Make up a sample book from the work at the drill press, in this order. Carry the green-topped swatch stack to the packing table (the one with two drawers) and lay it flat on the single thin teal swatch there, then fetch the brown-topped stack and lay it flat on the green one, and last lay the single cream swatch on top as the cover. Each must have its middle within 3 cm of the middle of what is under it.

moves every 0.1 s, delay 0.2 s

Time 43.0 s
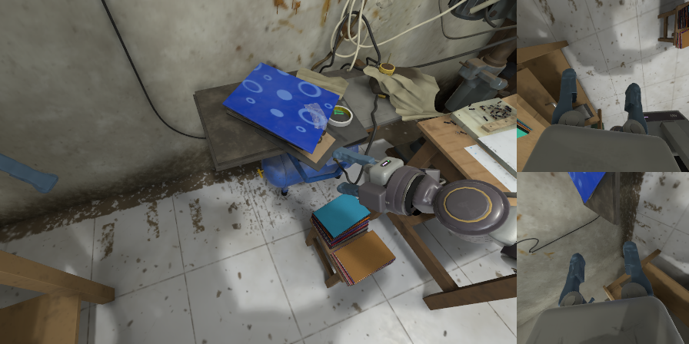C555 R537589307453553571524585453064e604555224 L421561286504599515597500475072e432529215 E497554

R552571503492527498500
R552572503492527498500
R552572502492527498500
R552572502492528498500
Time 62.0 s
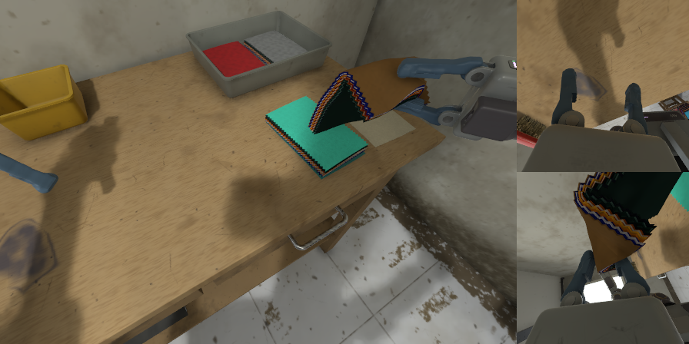C555 R536540307411508546505599491021e605559227 L421561286504599515597500475072e432529215 E497554

R470509547500496501500
R468509548501495501500
R468510549501495501500
R469511546501496500500
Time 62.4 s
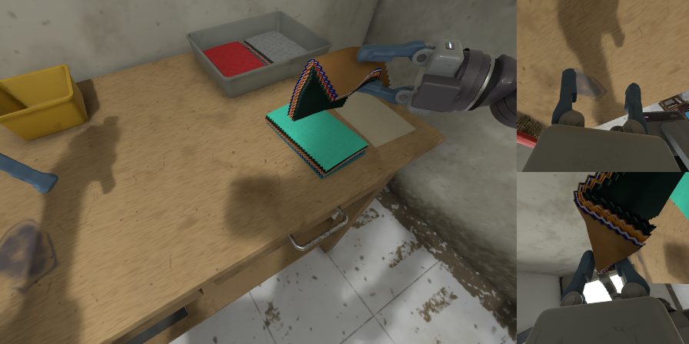C555 R527542321409509541506599491021e594557240 L421561286504599515597500475072e432529215 E497554

R479516532500497501500
R491520513500499500500
R507523491496500498500
R518522476492500494500
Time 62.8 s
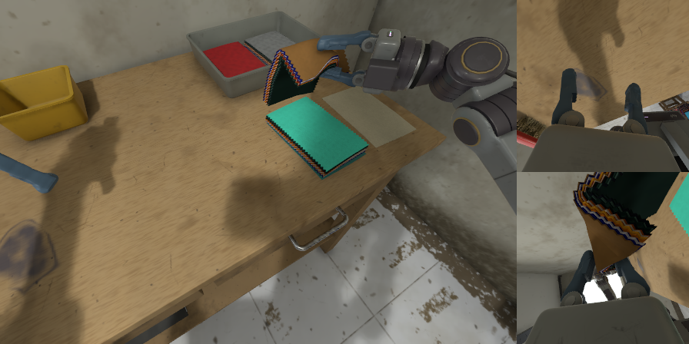C555 R519547333407508537506599492021e582562252 L421561286503599515597500475072e433529215 E497554

R523523468487500491500
R524525466485500489500
R521530470483500488500
R518535474482499487500
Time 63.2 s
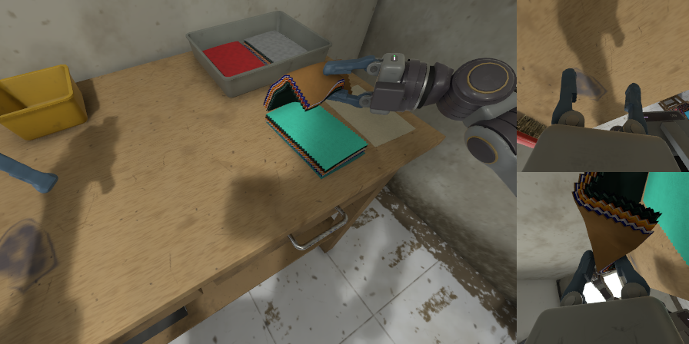C555 R524553326408517536512598483021e589560247 L421561286504599515597500475072e432529215 E497554

R513537481483499489500
R510536487487500491500
R506530492492500494500
R504523494
